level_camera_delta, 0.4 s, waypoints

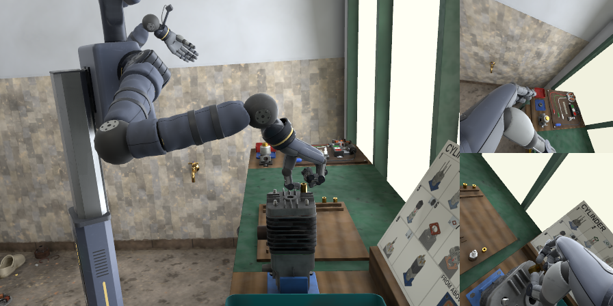R 150 333 874, 0 100 -1, 96 1 28, 10, tips 17 29 106, 18 64 108, 7 44 74, -10 41 64, -21 39 59. L -159 21 1868, 82 54 -17, 1 -32 -95, 96, tips 15 12 123, 21 -106 124, 4 -106 125, -13 -107 122, -28 -104 102. Base. Camera 576, -2 26 97, 100 7 0

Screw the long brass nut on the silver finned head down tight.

R502501503501408501500t500500500i499501500m500500500r500499502l500500501 L501500500500500500500 B500500500
